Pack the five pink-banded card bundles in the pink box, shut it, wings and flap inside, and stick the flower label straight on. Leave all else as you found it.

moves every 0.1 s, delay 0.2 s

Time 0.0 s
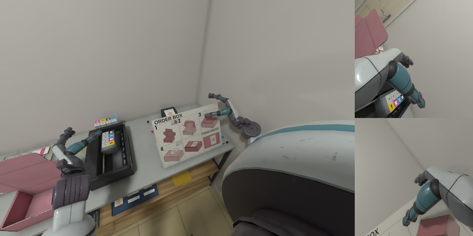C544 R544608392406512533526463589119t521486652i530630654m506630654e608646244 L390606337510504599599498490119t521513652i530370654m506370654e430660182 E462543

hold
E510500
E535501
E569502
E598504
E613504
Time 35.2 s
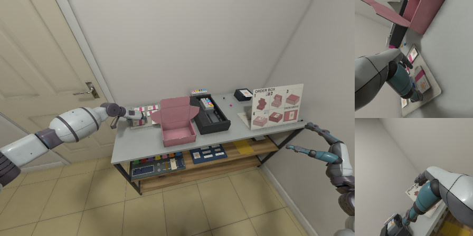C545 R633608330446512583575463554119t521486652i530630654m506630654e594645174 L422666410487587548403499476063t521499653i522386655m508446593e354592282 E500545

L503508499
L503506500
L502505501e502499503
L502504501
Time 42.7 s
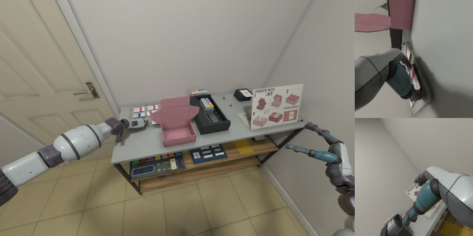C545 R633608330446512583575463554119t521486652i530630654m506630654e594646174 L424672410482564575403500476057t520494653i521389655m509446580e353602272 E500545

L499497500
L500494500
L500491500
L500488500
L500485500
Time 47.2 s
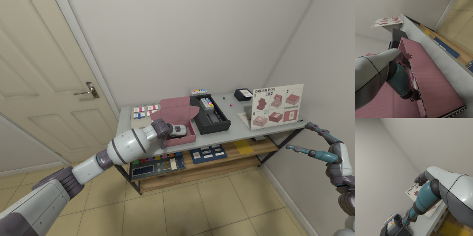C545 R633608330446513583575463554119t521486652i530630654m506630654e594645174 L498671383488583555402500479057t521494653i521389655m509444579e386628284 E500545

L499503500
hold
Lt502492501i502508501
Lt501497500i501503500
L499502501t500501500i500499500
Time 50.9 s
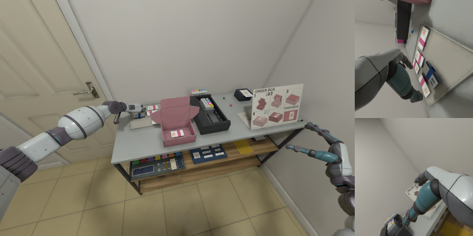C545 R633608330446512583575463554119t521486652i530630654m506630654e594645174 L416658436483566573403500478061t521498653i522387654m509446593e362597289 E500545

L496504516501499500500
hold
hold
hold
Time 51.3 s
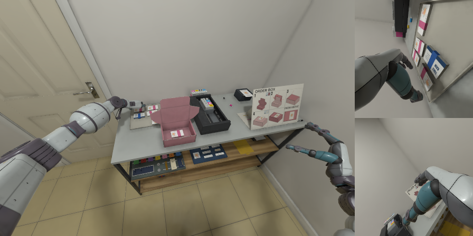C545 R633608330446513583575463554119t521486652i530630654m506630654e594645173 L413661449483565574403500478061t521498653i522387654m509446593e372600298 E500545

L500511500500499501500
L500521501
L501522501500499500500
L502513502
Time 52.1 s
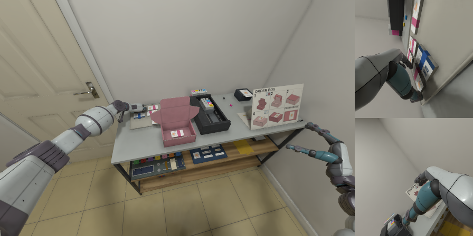C545 R633608330446512583575463554119t521486652i530630654m506630654e594645174 L413670450481564574403499476061t521498653i522387654m509446593e376604298 E500545

L502504501
hold
Lt501499500i501498500
hold
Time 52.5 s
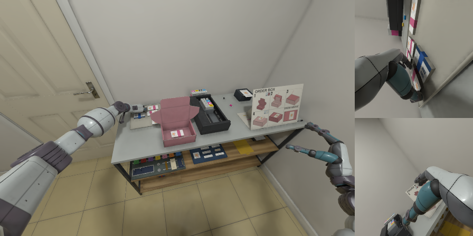C545 R633608330446512583575463554119t521486652i530630654m506630654e594646174 L414672450481564574403500476061t521498653i521388654m509446593e377606299 E500545

Lt501496500i501502500
L500502501500500500500t501493500i501505500
L500502501500500499500i501506500
Lt502496501i501503501
Lt502492501i501506501m500500498
Lt503488501i501510501m500501496
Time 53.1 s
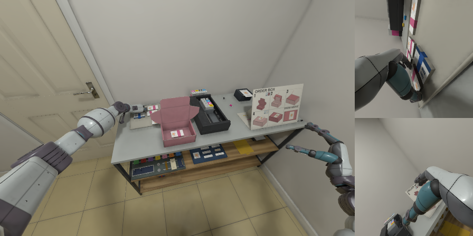C545 R633608330446512583575463554119t521486652i530630654m506630654e594646174 L414672450482564575403501476059t520497652i521389654m509446593e378606298 E500545

hold
Lm500500496
Lm500500496
Lm500500496
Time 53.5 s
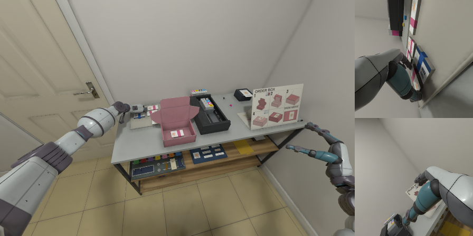C545 R633608330446512583575463554119t521486652i530630654m506630654e594646174 L414672450482564575403501476057t520496653i521390655m509446589e378606299 E500545

L499501500m500500496
L500498500
L500494501m500500496
L500487501
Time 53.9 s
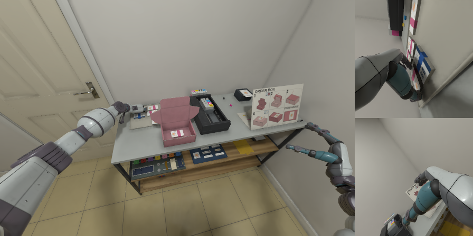C545 R633608330446512583575463554119t521486652i530630654m506630654e594645174 L414672450482564575403501476057t520496653i521390655m509446584e377606298 E500545

L500481499i501510500m500500497e489487499
L503477490t500489500m500499498
L505476479499500500500
L509480465
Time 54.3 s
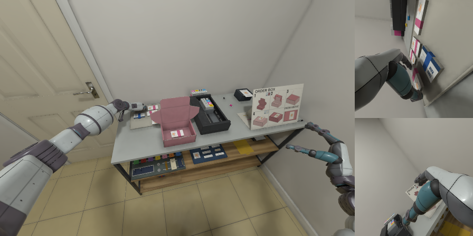C545 R633608330446512583575463554119t521486652i530630654m506630654e594646174 L414665449482564575403501476057t522495653i521390655m509446580e375603298 E500545

L512484455m500499499
L514489449498501499500
L514488450
L514488450498501500500
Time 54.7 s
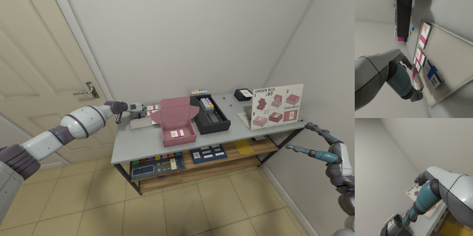C545 R633608330446512583575463554119t521486652i530630654m506630654e594646174 L419657433482565574403500475057t522495653i521390654m509445579e361596289 E500545

L514489450498501500500
L514488451498501500500
L514488450498501500500
L514488450498501500500t499490501
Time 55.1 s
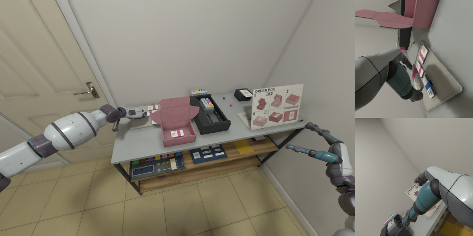C545 R633608330446512583575463554119t521486652i530630654m506630654e594646174 L425652411482567573403500476057t522495653i521390654m509444579e350594275 E500545

L515489451498501500500
L519489453498501500500
L525490457497501500500
L536493468
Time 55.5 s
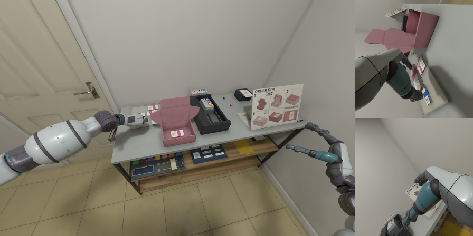C545 R633608330446512583575463554119t521486652i530630654m506630654e594646174 L430648392483568571403500477058t521495653i521390654m509444579e343592263 E500545

L545497479498500499500
L551501489497500499500
L553501496
L554502499498500500500e533530528
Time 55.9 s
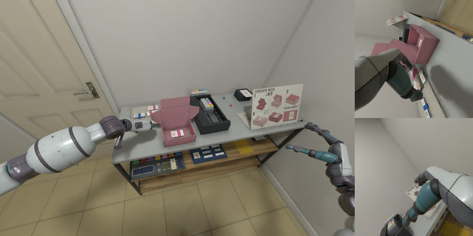C545 R633608330446512583575463554119t521486652i530630654m506630654e594646174 L448645377484571569402500478058t521495654i521390654m509444579e344597260 E500545

L554502499498500500500e535528528
L553501498498500500500e537527526
L553502498498500499500e539527525
L553501498e541525524
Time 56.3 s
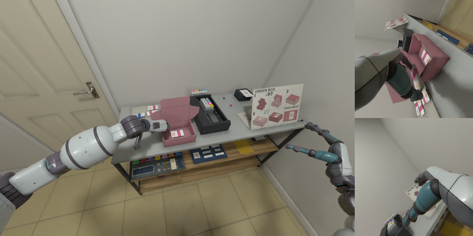C545 R633608330446512583575463554119t521486652i530630654m506630654e594646174 L471646376484573567402499478058t521495654i521390654m509444579e358610271 E500545

L551502498499500500500
L544501499499500500500
L533501499
L517500499499500499500
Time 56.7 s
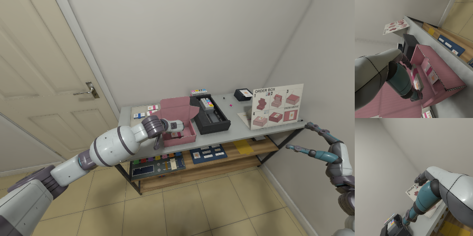C545 R633608330446512583575463554119t521486652i530630654m506630654e594646174 L491646375485574565402499478058t521495654i521390654m509444579e376621282 E500545

L505500499
hold
hold
L499509504499501500500
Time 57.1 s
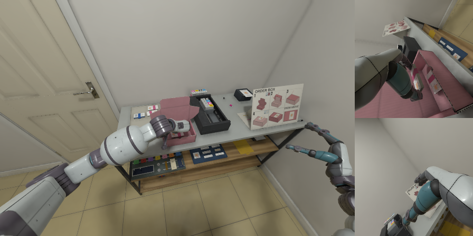C545 R633608330446512583575463554119t521486652i530630654m506630654e594646174 L500646375485575564402499478058t521495654i521390654m509444579e383624286 E500545

L497519509498501500500
L495529514497500499500
L495534517497500499500
L495534516497501499500
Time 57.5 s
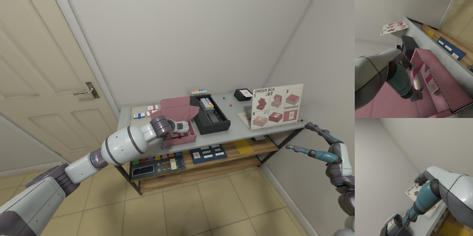C545 R633608330446512583575463554119t521486652i530630654m506630654e594646174 L499652378486577563402499479058t521495654i521390654m509444579e383624286 E500545

L496530513497501499500
L497524508
L499517503
L499509500
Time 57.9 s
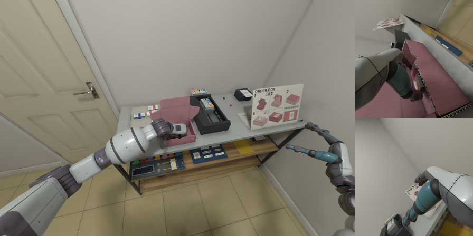C545 R633608330446512583575463554119t521486652i530630654m506630654e594645174 L498666384487580559402499479058t521495654i521390654m509444579e385626285 E500545

hold
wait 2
L500501500t501492500i501508501
L500500500t500497500i500503500
Lt500501500i500499500
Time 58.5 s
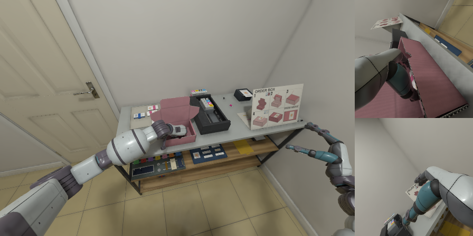C545 R633608330446512583575463554119t521486652i530630654m506630654e594646174 L497669384487579559402500479058t520495653i521390654m509444579e385627285 E500545

L500498499
L501487494501500500500t500501500i500499500
L502473489502500500500t500501500i500499500
L502461484503500500500t500502500i500496500m500501504
L499456481504499501500t501502500m500500507
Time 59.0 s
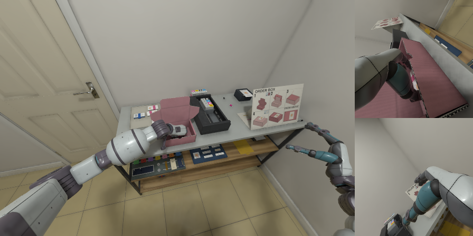C545 R633608330446512583575463554119t521486652i530630654m506630654e594646174 L498668384487580559402500479060t520497653i521389654m509444579e385626284 E500545

L485461483504499501500i500498500m500500507
L469470486503500501500m500500508
L456483492502500500500t501500500m500500506
L449494496501500500500i501500500m500501506
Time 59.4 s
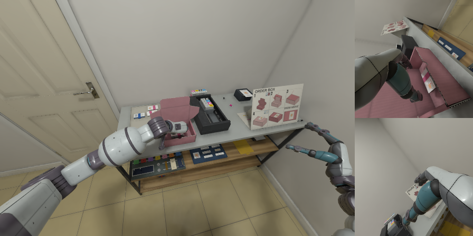C545 R633608330446512583575463554119t521486652i530630654m506630654e593646174 L495650376486576564402500479063t520498653i521385654m509445585e379623283 E500545

L446500498501500501500
L446498499502500501500
L447499498
L447499497501500500500
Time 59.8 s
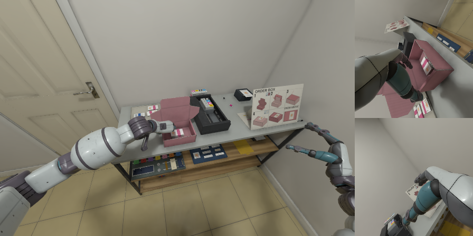C545 R633608330446512583575463554119t521486652i530630654m506630654e594646174 L475645373486574566402500479062t521498653i521385654m509446592e362614273 E500545

L447498499
L448500501501500500500
L450502509502500500500
L453503519502499501500
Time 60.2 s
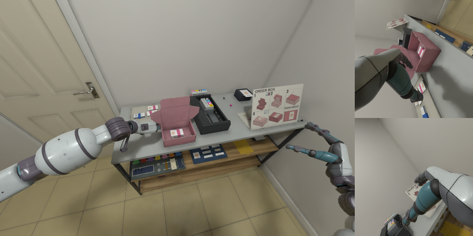C545 R633608330446512583575463554119t521486652i530630654m506630654e594646174 L452644373486572568402500479062t521498653i522385654m509446593e346600261 E500545

L463505532502499501500
L473508542
L481510548502500501500e509500525
L485509550
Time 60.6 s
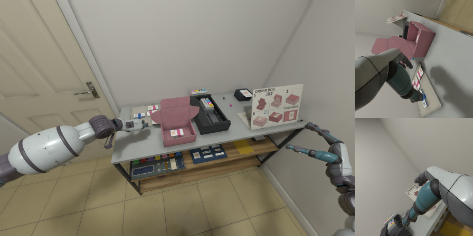C545 R633608330446512583575463554119t521486652i530630654m506630654e594646174 L432645381485570570402500478062t521498653i522385654m509446593e339589256 E500545

L491510550502500500500
L496510550502499500500
L504511549502499501500
L512511549
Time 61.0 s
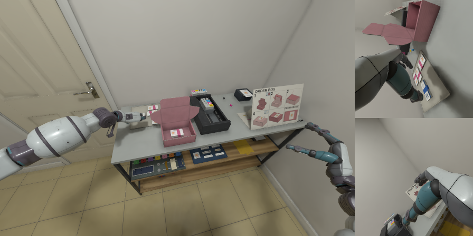C545 R633608330446512583575463554119t521486652i530630654m506630654e594645174 L425649402485568571402500478062t521498653i522385654m509446593e344590268 E500545

L518511548
L521512547501500500500
L522512547502499500500
L523512546502499501500
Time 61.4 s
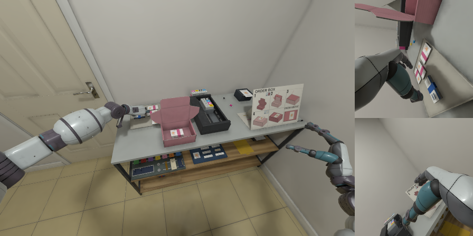C545 R633608330446513583575463554119t521486652i530630654m506630654e594645173 L429654424484567572402500478062t521498653i522385654m509446593e357596284 E500545

L523511546
L522511545
L519510538501500500500
L515508528
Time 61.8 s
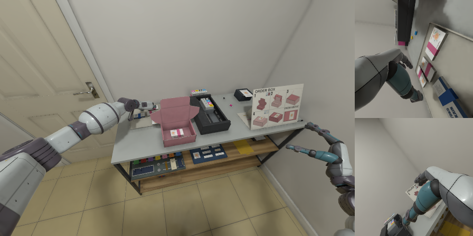C545 R633608330446512583575463554119t521486652i530630654m506630654e594645174 L437658442483566573403500477062t521498653i522385654m509446593e374599300 E500545

L508504515501499501500
hold
hold
hold
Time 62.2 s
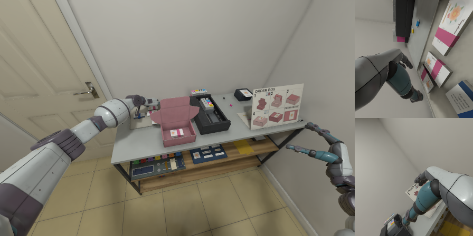C545 R633608330446512583575463554119t521486652i530630654m506630654e594645173 L444662457483565574403500477062t521498653i522385654m509446593e388601310 E500545

L501511500
L502520500501500500500
L501521499
L499513499
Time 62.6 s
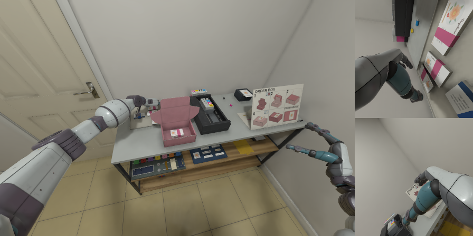C545 R633608330446512583575463554119t521486652i530630654m506630654e594646174 L444663457482565574403500477062t521498653i522385654m509446593e389601310 E500545

L498507499
L497507498
L497507499
L498507500e501500500
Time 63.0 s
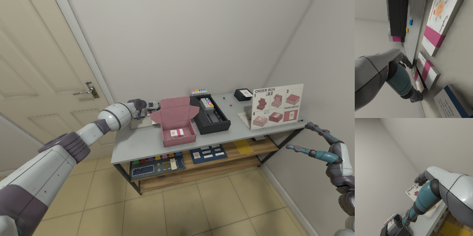C545 R633608330446512583575463554119t521486652i530630654m506630654e594645174 L444670457482564575403500477062t521498653i522385654m509446593e391605309 E500545

L499504500e500499500
Le501500500
Lt501500500
hold
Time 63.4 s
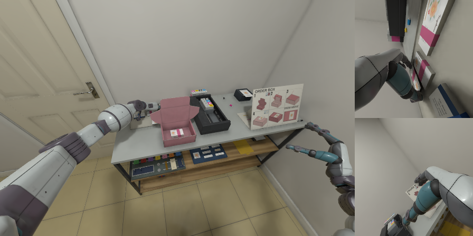C545 R633608330446512583575463554119t521486652i530630654m506630654e594646174 L443671457482564575403500477063t521499653i521385654m509446593e391605309 E500545

Lt501499500i500504501
Lt501495500i500507500
L499503500500500499500
hold
Lt502498501i501502501
Lt503494501i501506501m500500499
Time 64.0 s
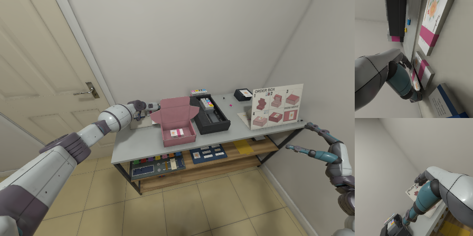C545 R633608330446512583575463554119t521486652i530630654m506630654e594646174 L443672457482564575403501476059t519497653i520389654m509446593e391606309 E500545

Lt503490501i502509501m500501496
Lt503489500i502510500
Lm500500496
Lm500500496
L500502500t503488501i501511501m500500496
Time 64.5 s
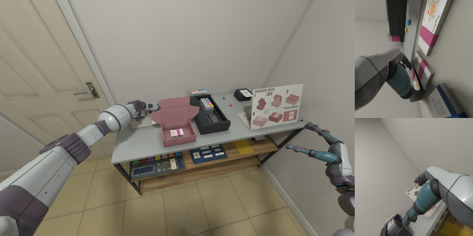C545 R633608330446512583575463554119t521486652i530630654m506630654e594646174 L443672457482564575403501476057t519496653i521390655m509447590e391606309 E500545

L500499500
L500495500i501512501m500500496
L500488501
L499481499t500489500i501512500m500500496
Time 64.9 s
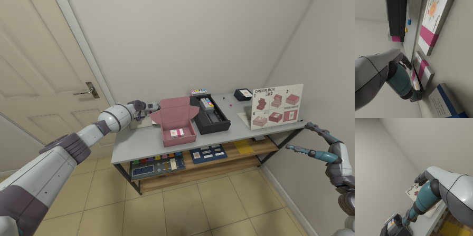C545 R633608330446512583575463554119t521486652i530630654m506630654e594646174 L443671457483564575403501476057t520496653i521390655m509447585e391605309 E500545

L496477489
L491476478499500500500m500499498
L485479466e458488477
L481485456499501500500m500498498
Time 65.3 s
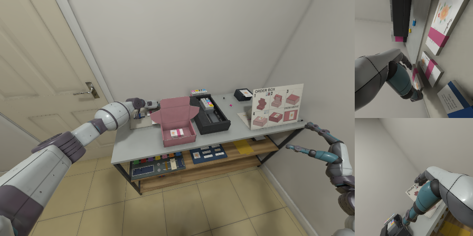C545 R633608330446512583575463554119t521486652i530630654m506630654e593646174 L442664455482564575403501476057t522496653i521391655m509446581e386602307 E500545

L479489451498501500500
L479489451
L480488452498501499500
L481489451
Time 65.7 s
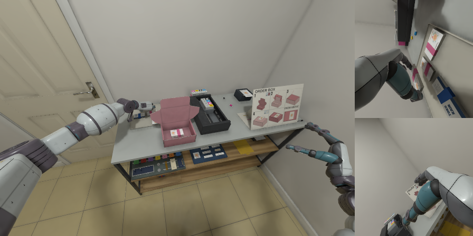C545 R633608330446512583575463554119t521486652i530630654m506630654e594646174 L436658440482565574403500477058t521496653i521391655m509445579e367598294 E500545

L483489450498501500500
L487490449
L495489449498501499500
L503490448
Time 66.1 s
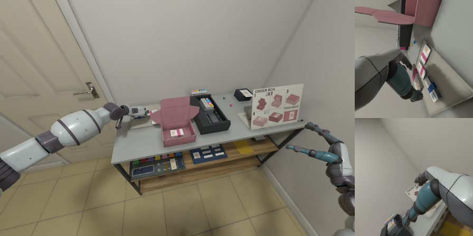C545 R633608330446512583575463554119t521486652i530630654m506630654e594646174 L426652416483566573403500478058t521496653i521391655m509444578e352594277 E500545

L509490449497500500500
L515491449497500500500
L521491452497501499500
L526492456
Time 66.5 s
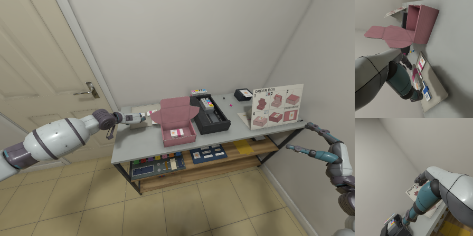C545 R633608330446512583575463554119t521486652i530630654m506630654e594646174 L427648394484568571402500478058t521496653i521391655m509444578e342589263 E500545

L536495467498500500500
L546498479498500500500
L553500492
L554501500499500499500
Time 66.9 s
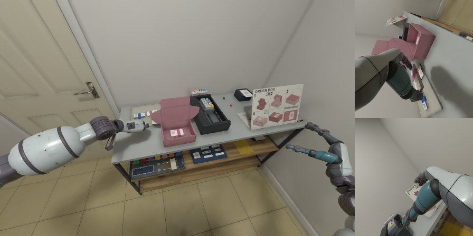C545 R633608330446512583575463554119t521486652i530630654m506630654e594646174 L438644375485570569402500479058t521496653i521391655m509444578e340591256 E500545

L554502503
L554501503499500500500t498488500
L554501503
L554501503499500500500
